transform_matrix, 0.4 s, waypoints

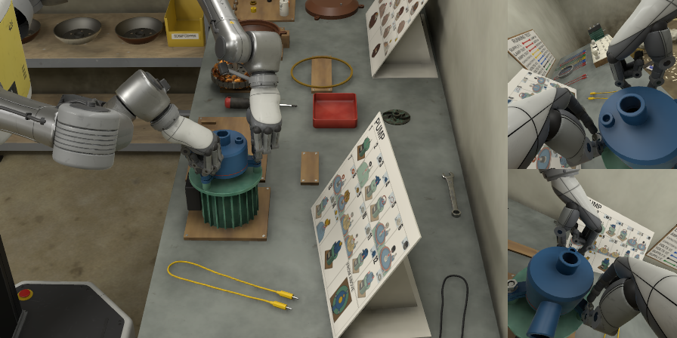R 557 -110 170, 3 11 -99, 96 -27 0, 5, tips 16 35 134, 19 66 135, 7 47 77, -11 44 69. L 667 -48 170, -11 -2 -99, -24 97 1, 5, tips 16 -35 134, 17 -65 135, 7 -47 77, -11 -43 68. Base. Camera 798 -1569 1246, -7 80 -59, 100 6 -4
right matrix: 0.270 0.962 0.033 0.557 0.956 -0.272 0.108 -0.110 0.113 0.002 -0.994 0.170; gripper: 0.005; thumb: 0.016 0.035 0.134; index: 0.019 0.066 0.135; middle: 0.007 0.047 0.077; ring: -0.011 0.044 0.069
left matrix: -0.963 -0.245 -0.115 0.667 -0.244 0.970 -0.018 -0.048 0.116 0.011 -0.993 0.170; gripper: 0.005; thumb: 0.016 -0.035 0.134; index: 0.017 -0.065 0.135; middle: 0.007 -0.047 0.077; ring: -0.011 -0.043 0.068
base: 0.000 0.000 0.000

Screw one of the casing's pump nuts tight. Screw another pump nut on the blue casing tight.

right matrix: 0.009 1.000 -0.001 0.557 0.992 -0.009 0.123 -0.112 0.123 -0.002 -0.992 0.171; gripper: 0.000; thumb: 0.020 0.071 0.118; index: 0.023 0.034 0.119; middle: 0.007 0.047 0.075; ring: -0.011 0.044 0.066
left matrix: -0.862 -0.496 -0.104 0.667 -0.493 0.868 -0.057 -0.048 0.118 0.002 -0.993 0.171; gripper: 0.000; thumb: 0.019 -0.059 0.125; index: 0.021 -0.044 0.126
base: 0.000 -0.001 0.000
